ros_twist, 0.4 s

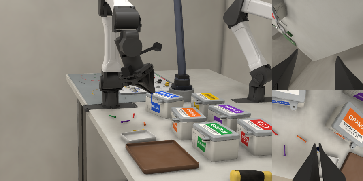R 305 -208 971, 5 36 -93, 71 64 29, 6. L 292 344 989, 73 -25 -63, -15 85 -51, 75. Camera 1541 -546 1283, -95 22 -24, 22 98 2

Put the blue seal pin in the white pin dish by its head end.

right_twist: {linear: {x: 0.077, y: -0.057, z: -0.047}, angular: {x: -0.40, y: -0.51, z: 0.26}}
right_gripper: {position: 0.002}
left_twist: {linear: {x: 0.000, y: 0.000, z: 0.000}, angular: {x: 0.00, y: 0.00, z: 0.00}}
left_gripper: {position: 0.075}
